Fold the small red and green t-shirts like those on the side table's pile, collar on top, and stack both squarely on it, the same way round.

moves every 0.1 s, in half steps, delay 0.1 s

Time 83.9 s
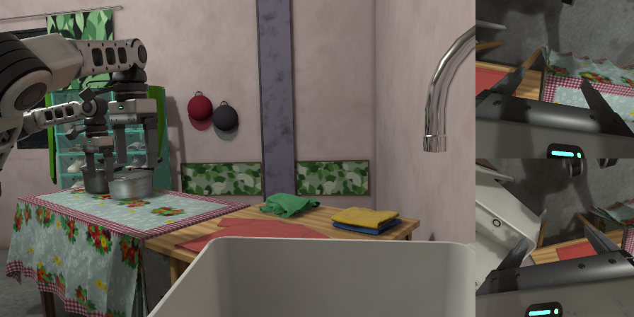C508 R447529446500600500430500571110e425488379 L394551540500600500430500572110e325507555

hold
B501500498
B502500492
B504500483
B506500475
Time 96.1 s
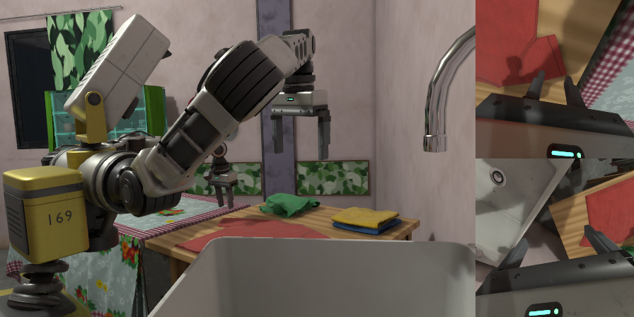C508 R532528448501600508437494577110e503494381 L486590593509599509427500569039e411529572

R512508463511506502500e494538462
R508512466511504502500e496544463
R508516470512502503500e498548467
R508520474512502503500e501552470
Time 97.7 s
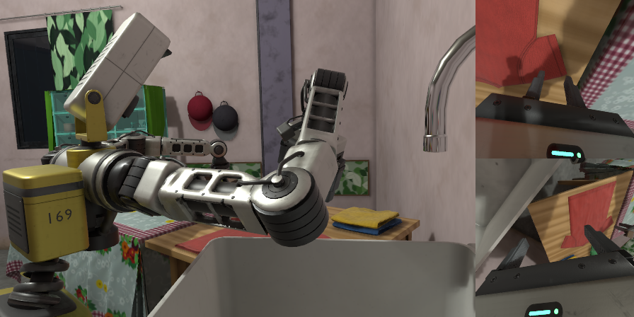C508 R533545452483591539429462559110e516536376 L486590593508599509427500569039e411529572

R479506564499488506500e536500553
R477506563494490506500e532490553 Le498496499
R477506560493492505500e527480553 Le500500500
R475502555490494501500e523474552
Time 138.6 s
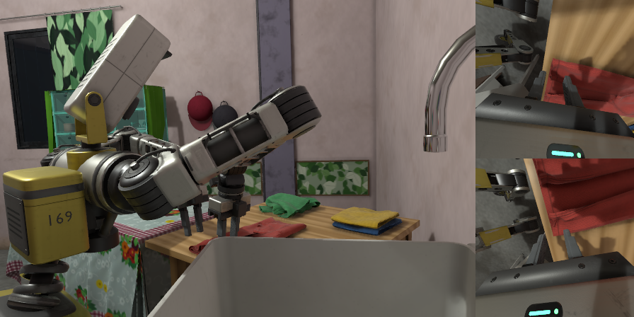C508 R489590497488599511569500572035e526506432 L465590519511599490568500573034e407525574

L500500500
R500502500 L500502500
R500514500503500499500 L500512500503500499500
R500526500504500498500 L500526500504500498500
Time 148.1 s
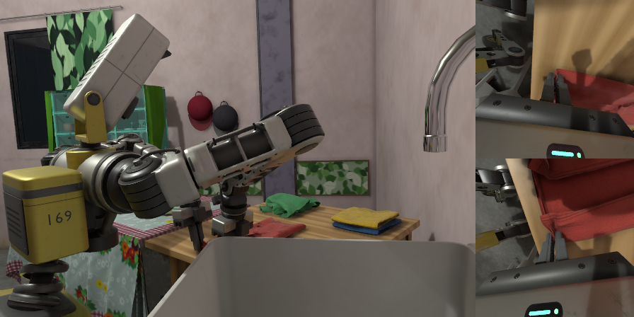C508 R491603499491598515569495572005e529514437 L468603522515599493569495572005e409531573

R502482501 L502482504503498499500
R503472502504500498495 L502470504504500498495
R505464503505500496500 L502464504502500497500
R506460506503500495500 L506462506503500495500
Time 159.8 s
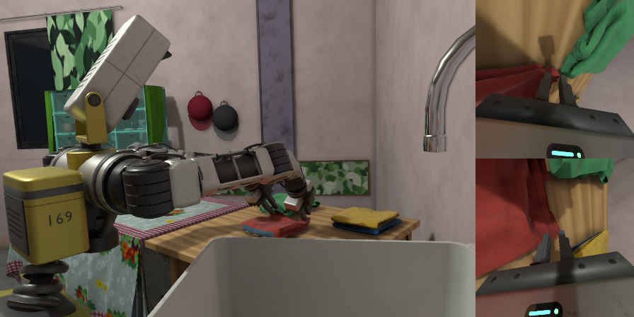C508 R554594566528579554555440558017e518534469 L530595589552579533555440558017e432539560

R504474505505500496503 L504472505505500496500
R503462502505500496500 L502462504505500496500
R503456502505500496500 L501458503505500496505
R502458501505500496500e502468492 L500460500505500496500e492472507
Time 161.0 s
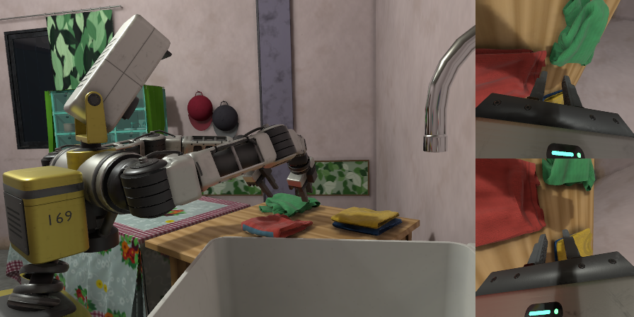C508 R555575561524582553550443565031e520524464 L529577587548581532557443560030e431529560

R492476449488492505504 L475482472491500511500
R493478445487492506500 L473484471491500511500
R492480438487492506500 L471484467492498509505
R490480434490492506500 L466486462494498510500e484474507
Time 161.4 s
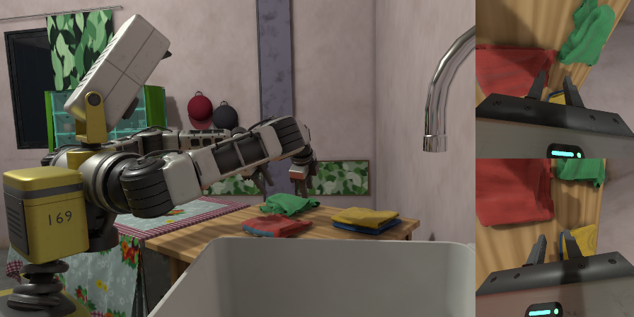C508 R553570551517587547547451573035e524519456 L524573581542587527560451563035e429525561

R488480429490492506504 L466486459494498510500
R488482424487490506500 L463490456491500511500
R488484421487490506500 L461492455490500510505
R485486418487492506500 L458494453492498509500
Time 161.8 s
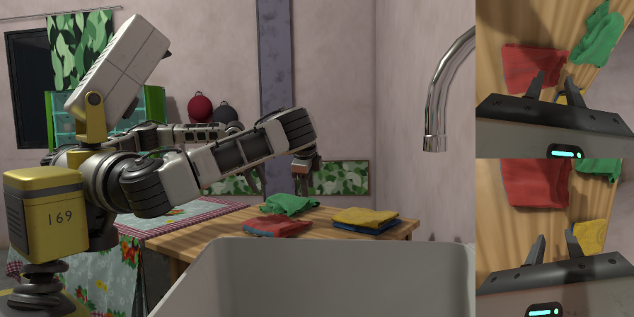C508 R551566535511591540544459580039e527514443 L516570572535591523563459566040e425521563

R488490433491494504500 L466496462495498509500
R496496467 L485498482
hold
hold
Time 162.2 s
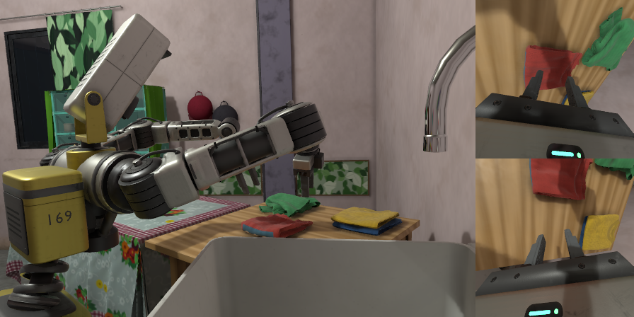C508 R548564522507593535541465584039e529513432 L509569565530593520564465568045e422519565

L500500500
R495496493497498501500 L498500499497492498500
R490490478494492499500 L499500497493478496500
R486484469493488496500 L498500496493468496500e503492495
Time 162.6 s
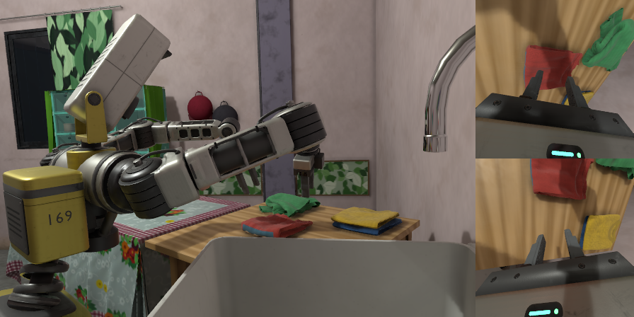C508 R548564522506594534541466585039e529513432 L509569565529594520563466570045e422519565

R485484466493488496500e495484472 L499500495491464495500
R485486466493490496500 L499500495491464495500
R482486467493488496500 L499502495490464497500
R485486466493488496500 L500502496490464497500
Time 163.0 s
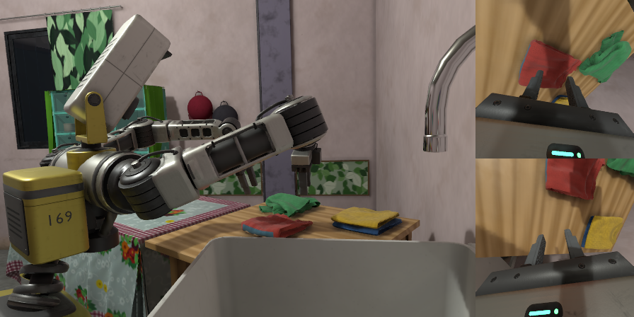C508 R545560515506595530533470589039e528510427 L509569564528594521542469585045e423518564

R484486468493488496500 L500502496491466495500
R485486470492488498500 L499502495491466495500
R485486470492488498500 L500502493491464495500
R485486470493490496500 L501502494491464495500e508496493
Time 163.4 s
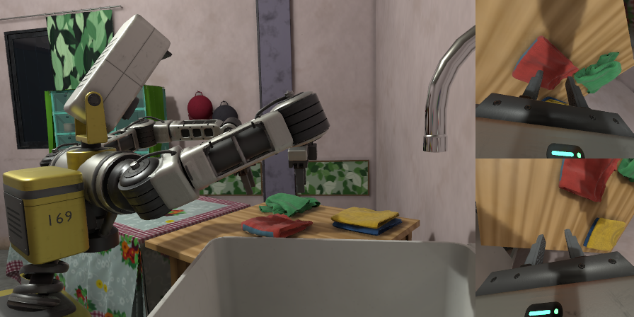C508 R541557508506596526523474594039e528508422 L509569563525594521516474595045e424518563

R483488469493488496500 L501502494491464495500
R483490469492488498500 L500502496491464495500
R485490473492488498500 L501502494490466497500
R484490475493488496500 L500502493490466497500
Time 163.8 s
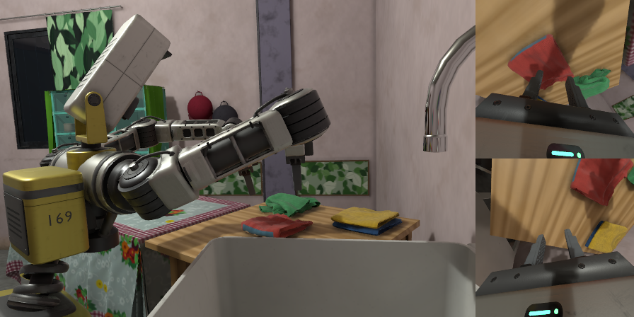C508 R538555501507597521514478596039e527507418 L509570561522595522489480597045e426518562

R483490474493488496500 L500504493491464495500
R484492475493490496500 L501504494491464495500e506496494
R483494477492490498500 L501504494491466495500
R483494477492488498500 L501502494491466495500
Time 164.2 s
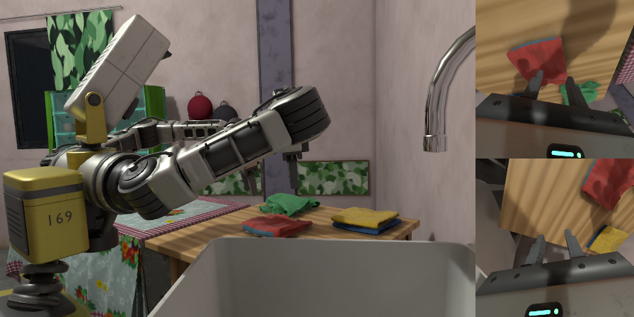C508 R534552495508598517505483598039e526507415 L509570560520596521463488592045e427518561

R482494478493488496500e494490490 L501502494491464495500
R481498480493488496500e493490492 L501504494491464495500
R483498481493488496500 L501504494491464495500
R483500481492488498500 L501504494491464495500
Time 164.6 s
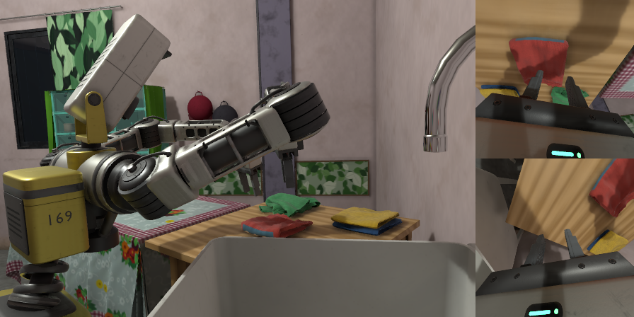C508 R530551491510599512496488599039e525505412 L509571559518596519439495579045e428518560

R483500481496490500500 L501504494491464495500
R482500483496492502500 L501506494491464495500
R482498483496490502500 L502506492494462494500e503494495
R484500484496490502500 L502506492494462494500
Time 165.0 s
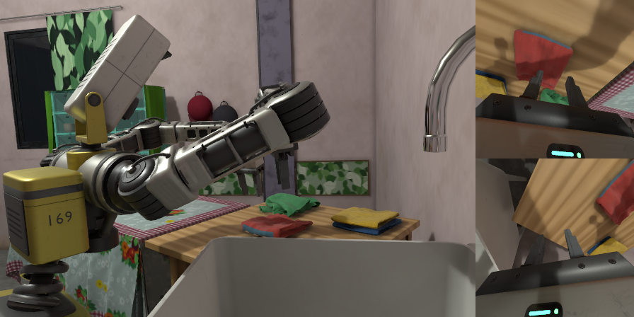C508 R526551487509599509488492599039e525505410 L510572557517597518420503560045e429519559

R484500484496490502500 L502506492494464494500
R484500484496490502500 L504510493494464494500
R484500484497490501500 L502510492494462494500
R484500484499492502500 L502510492492462493500
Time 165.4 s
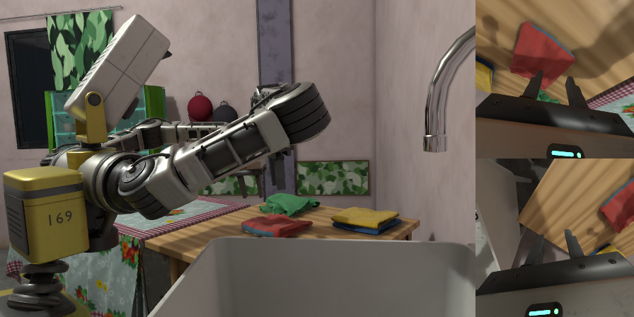C508 R523551483507599507481495598039e525506408 L510574556516597518407508535045e431519558

R483500486498492503500 L502510492492462493500
R483500486496490502500 L505510491494462494500
R485500487496490502500 L505512491494464494500
R485500487496490502500 L505514491494464494500e506500494
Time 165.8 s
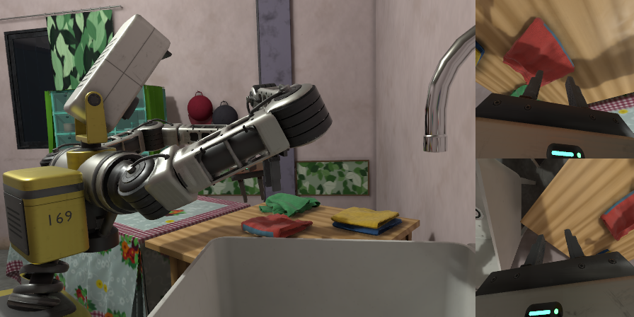C508 R519551480505600506474496596039e525507406 L511576554515597518401514506045e432520557

R484500488496490502500 L505514491494462494500e507498492
R484500488496490502500 L505512491494462494500
R484500488496492502500 L504512493491462495500
R484500488496492502500 L505514491491464495500
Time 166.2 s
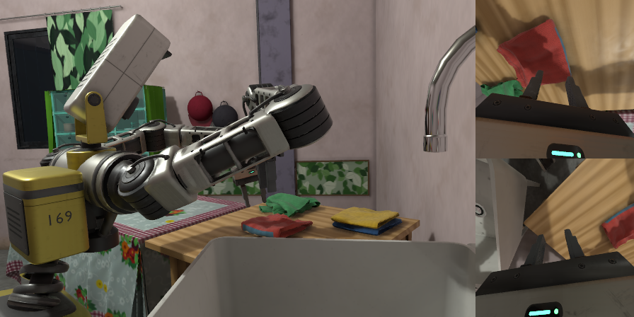C508 R516551477503600504467498594039e525507405 L512579552514597517404518478045e433521556

R484500488497490501500 L504516489494464494500
R485500489497490501500 L506516490494462494500
R484500491496490502500e496492495 L505514491494462494500
R486500492496490502500 L505514491494462494500
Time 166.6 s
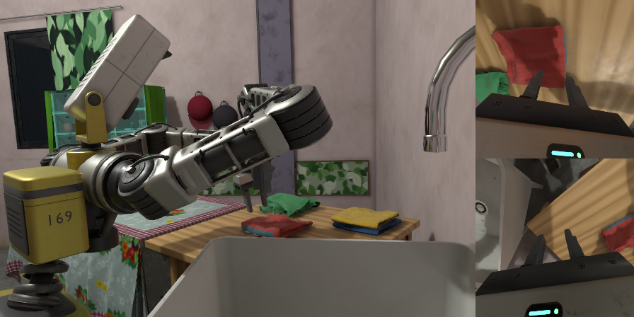C508 R512551475502600501460500592039e524507404 L513582550513598516415519451045e435523555

R483500493496490502500 L505516491494464494500
R487500495 L504514493496472495500
R495500497499498502500 L502506497498486496500
hold
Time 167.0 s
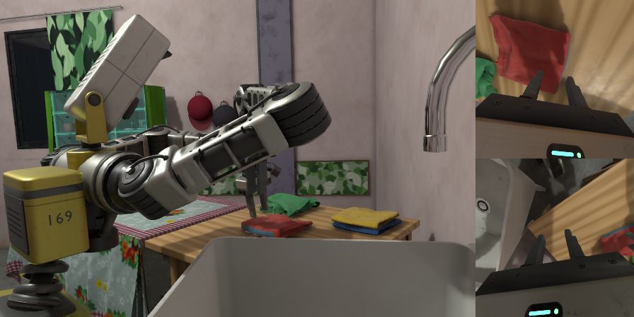C508 R509551473501600499454501589039e524506404 L514585548513598515431520430045e436525554

hold
hold
L501514503e504500498
L501526505
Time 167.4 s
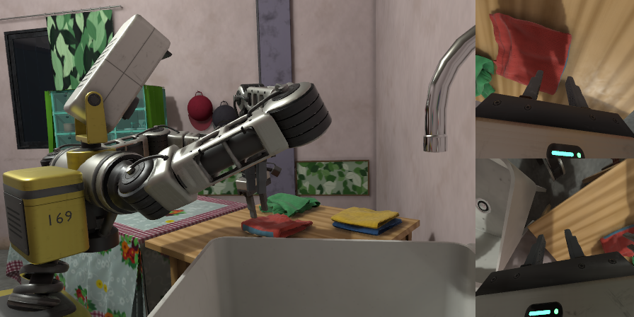C508 R509551473500600499454501589039e524506404 L514585548514598515433520429045e436525554

L501530505
L501530505
L501528503
L501524503
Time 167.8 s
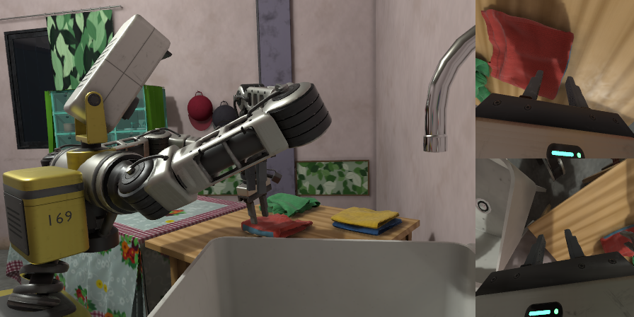C508 R509551473500600499454501589039e524506404 L514591549514598515433520429045e437527554

L499522502
L500522500
L500520500
L500518500
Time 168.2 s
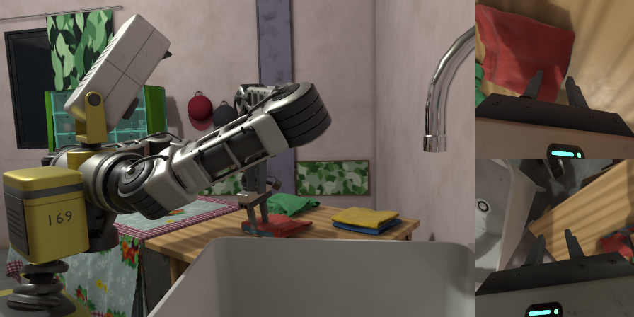C508 R509551473500600499454501589039e524506404 L514596549514598515432520429045e437530554

L500516500
L500514500
hold
hold
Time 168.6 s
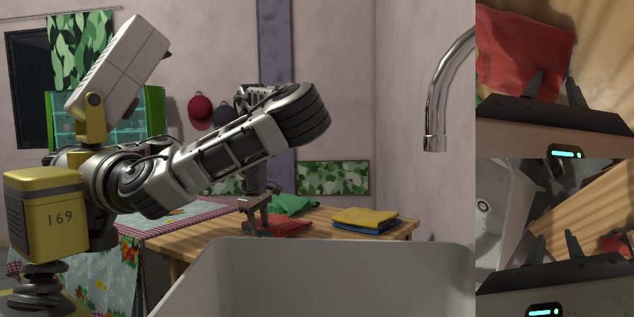C508 R509551473500600499454501589039e524506404 L514600549514598515432520429045e437532554

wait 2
L499502497
L498502496500500500495
L496504495
L495504497500500500495
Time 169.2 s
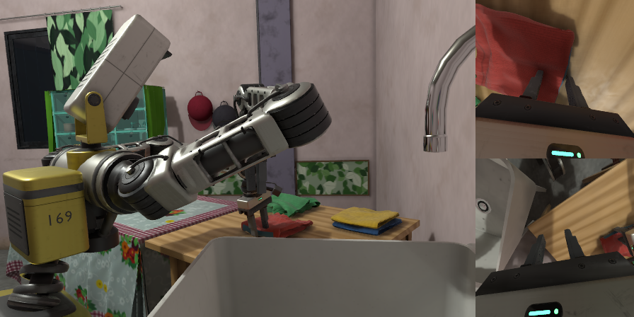C508 R509551473500600499454501589039e524506404 L514600549514598515432520429040e437532554

L496502495
L496502495499500502495
L496500495
L496502495500500500495
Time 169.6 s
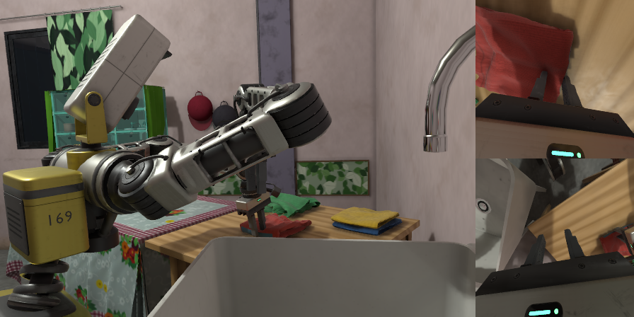C508 R509551473500600499454501589039e524506404 L513601548514598515432520429030e437532555

L496502495
L496502495500500500495
L496500495
L496500495500500500494
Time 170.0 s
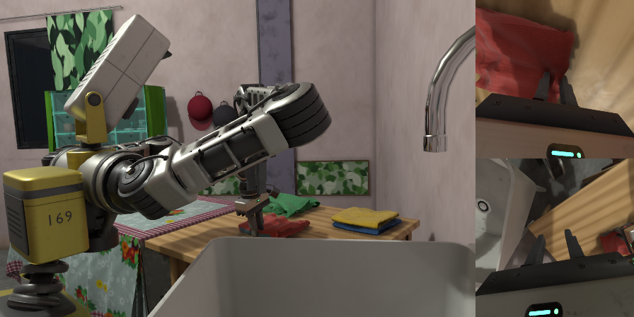C508 R509551473500600499454501589039e524506404 L512601547514598515432520429020e436532555

L496502495
hold
L498502499
L498500499500500500493
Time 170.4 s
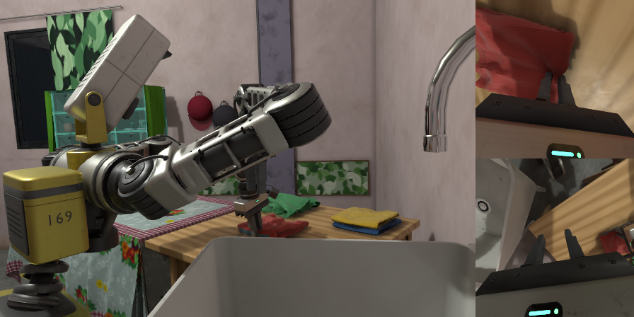C508 R509551473500600499454501589039e524506404 L512601546514598515432520429015e436532556

L498500499500500500493
hold
L500502500
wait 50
L500490500
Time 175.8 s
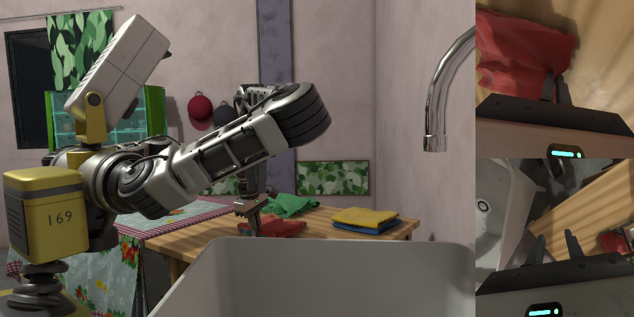C508 R509551473500600499454501589039e524506404 L511601546514598515432520429007e436532556

L500480500e498482499
L501474503
R500500500 L502474501
L501472503
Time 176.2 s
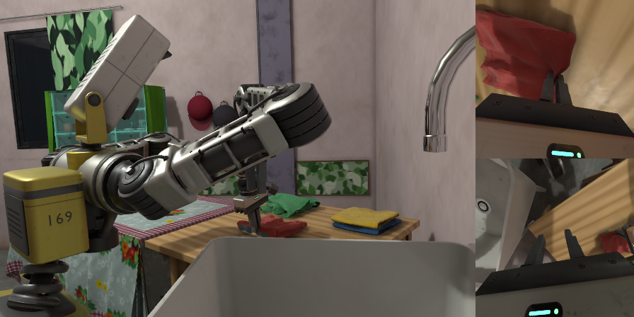C508 R509551473500600499454501589039e524506404 L511598546514598515432520429007e436529556

L501472503
L503472502
L503470502
L503470502
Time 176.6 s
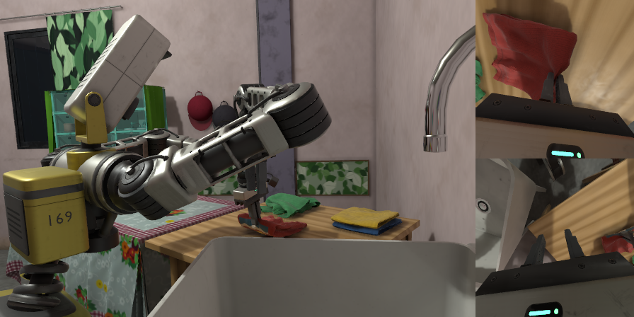C508 R509551473500600499454501589039e524506404 L512592547514598515432520429007e435527556

L502470504
L504470505
L504468505
L504468505
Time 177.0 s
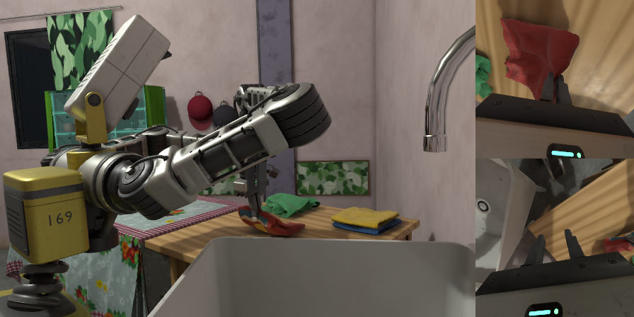C508 R509551473500600499454501589039e524506404 L513585547514598515433520429007e435524555

L506468506
L508466507
L506464506
L506466506e506480490
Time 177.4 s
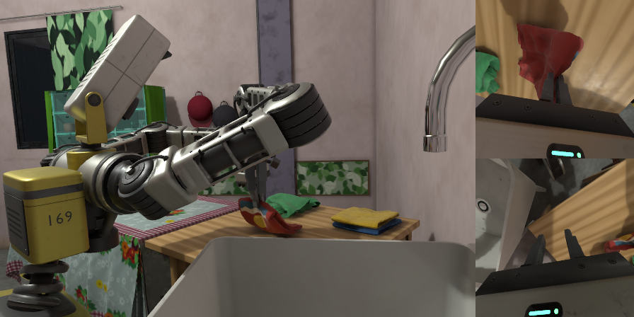C508 R509551473500600499454501589039e524506404 L514577549514598515433520429007e436521554

L508466507
L508466507
L506468506
L506470506
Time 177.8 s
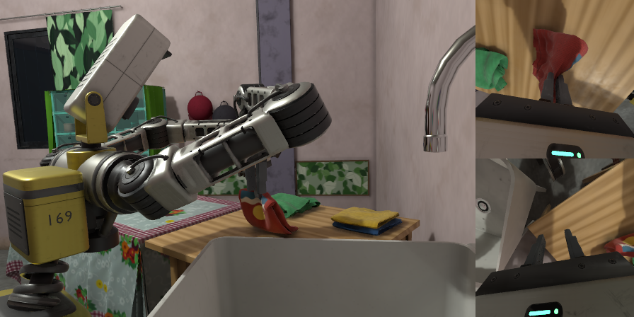C508 R509551473500600499454501589039e524506404 L515571550514598515432520429007e436518552

L506470506
L504472505
L504474505
L505476503
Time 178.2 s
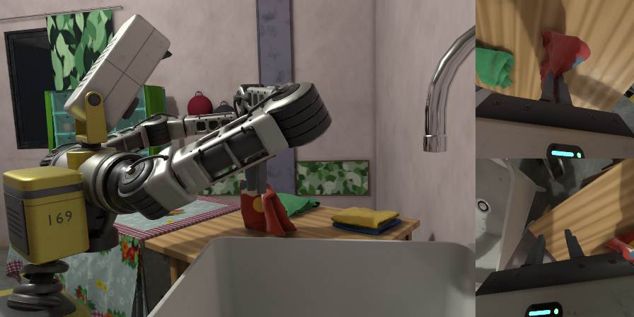C508 R509551473500600499454501589039e524506404 L516564551514598515432520429007e437516550

L502476504
L502474504
L502476504
L503478502
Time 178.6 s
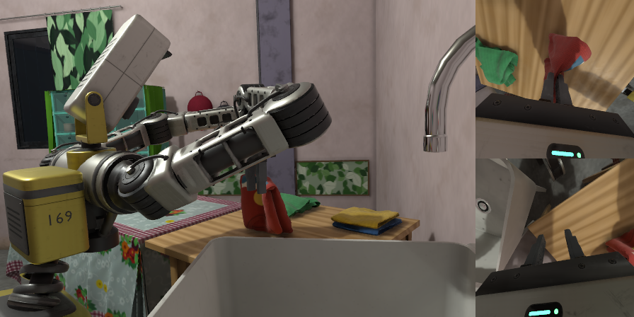C508 R509551473500600499454501589039e524506404 L517559552514598515432520429007e438514548

L503480502
L503480502
L502480504
hold
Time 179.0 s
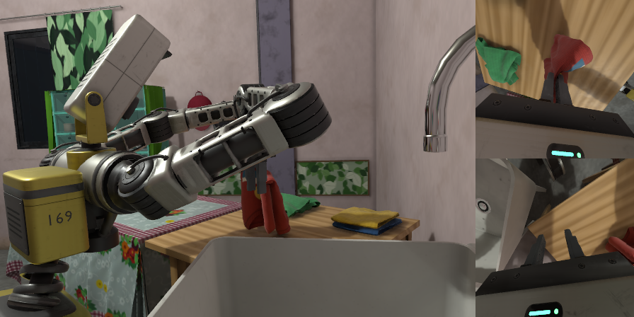C508 R509551473500600499454501589039e524506404 L518554552514598515432520429007e439513546

hold
L500500500
hold
hold
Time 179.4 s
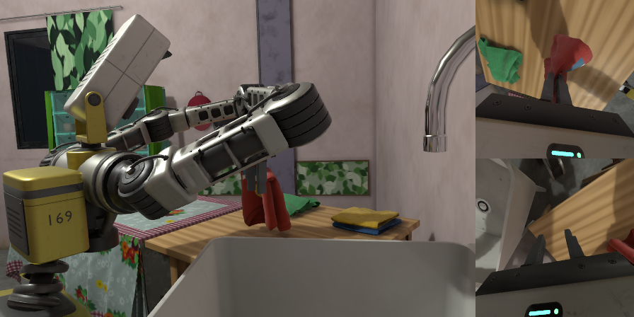C508 R509551473500600499454501589039e524506404 L518553553514598515432520429007e440512545

hold
hold
hold
hold
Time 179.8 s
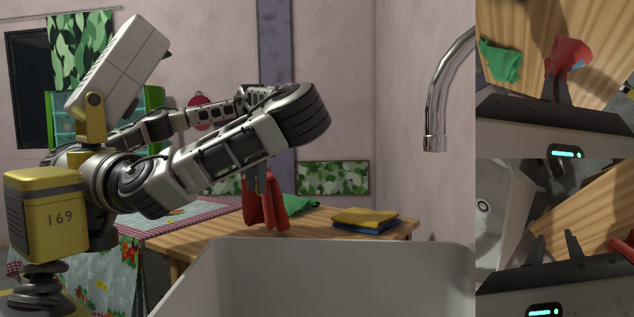C508 R509551473500600499454501589039e524506404 L518553553514598515432520429007e440512545

hold
hold
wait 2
R500498500
R500492500e500492500 L500502500e500490500
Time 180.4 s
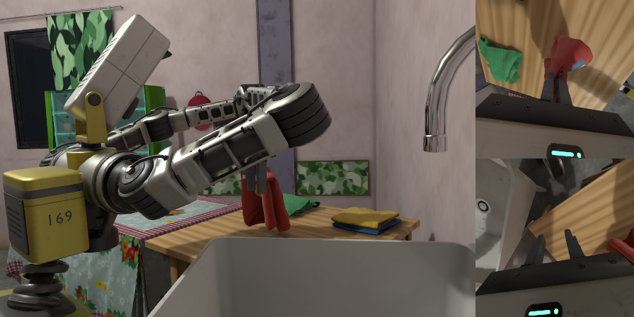C508 R509551473500600499454501589039e524506404 L518553553514598515432520429007e440512545

R500482500e500482500 Le498484503
R500474500e500474500 L500500500e498482508
R500470500e500468500 Le498482511
R500466500e500464500 Le498480511
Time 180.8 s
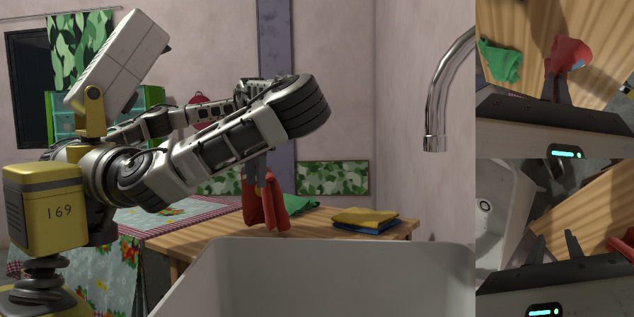C508 R509546473500600499454501589039e524501404 L518553553514598515432520429007e439508546

R500464500e502464501 Le498480511
R500462500e502464501 Le498480511
R500466500e500462500 L500500500e499478509
R500470500e500466500 Le500480507
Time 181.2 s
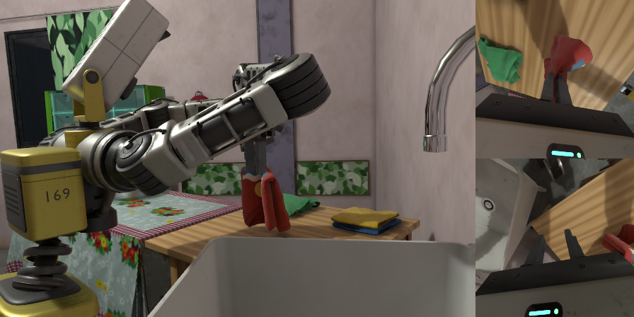C508 R509539473500600499454501589039e524495404 L518553553514598515432520429007e439505548

R500474500e500474500 L500498500e500486504
R500482500e500484500 Le500490504
R500490500e500490500
hold
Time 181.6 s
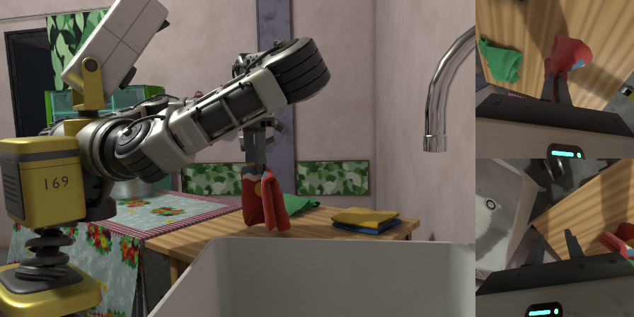C508 R509534473500600499454501589039e524489404 L518553553514598515432520429007e439502549

hold
hold
L500498500500502500500
L500496500502512501500
L502496501504522505500
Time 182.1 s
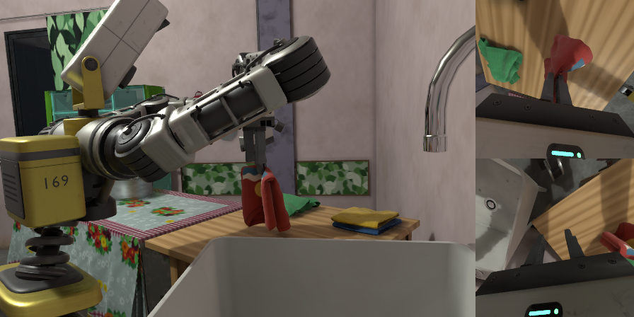C508 R509534473500600499454501589039e524489404 L518553553514598515432520429007e439501550

L502496501506528506500
L503496502504530505500
L502494501504530505500
L502496501505528503500
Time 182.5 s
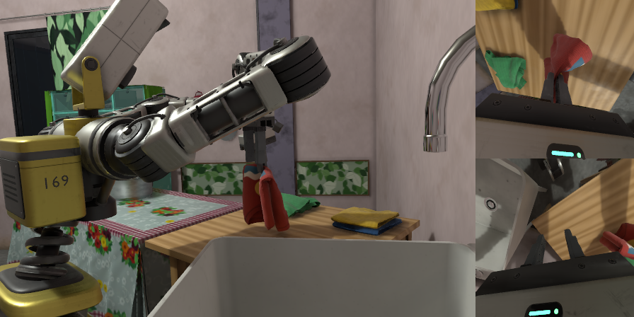C508 R509534473500600499454501589039e524489404 L519552553513598515419520444006e439502549

L502496501505528503500
L503496502504528505500
L503496502506528506500
L503496502506530506500
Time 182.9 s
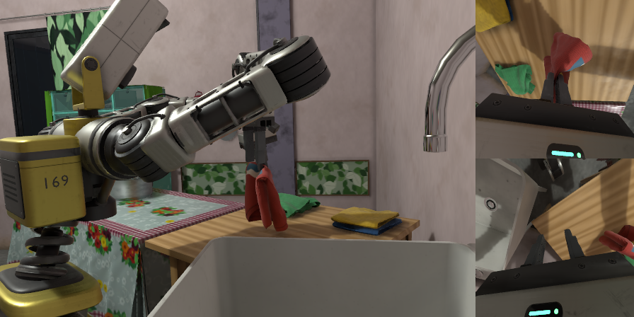C508 R509534473500600499454501589039e524489404 L519551553514598516409519464006e439502549

L502494501505530503500
L502494501505528503500
L503494502504528505500e501492494
L503496502504528505500
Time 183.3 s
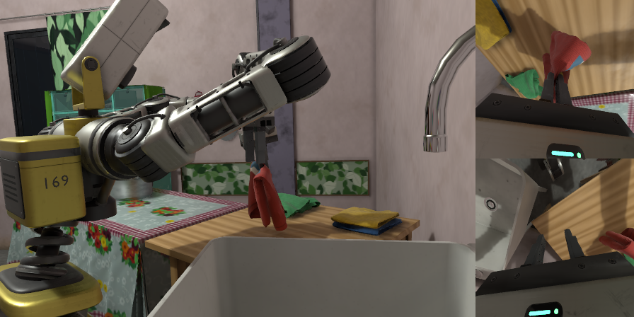C508 R509534473500600499454501589039e524489404 L519550554514597517403517485006e440502548

L503496502505528503500
L501498503504528505500
L502498504506528506500
L503496502506530506500
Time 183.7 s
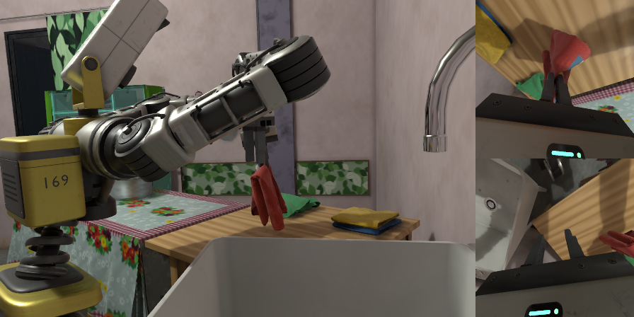C508 R509534473500600499454501589039e524489404 L520549554515597517401514507006e440501548

L502496501505530503500
L503496502505528503500
L503498502504528505500
L503498502504528505500
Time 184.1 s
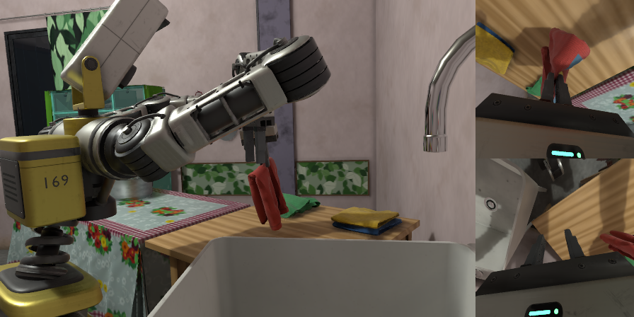C508 R509534473500600499454501589039e524489404 L521549555516597518405510529006e440501547

L503496502504528505495
L503496502507528504500
L503496502507528504500
L502496504504530505500
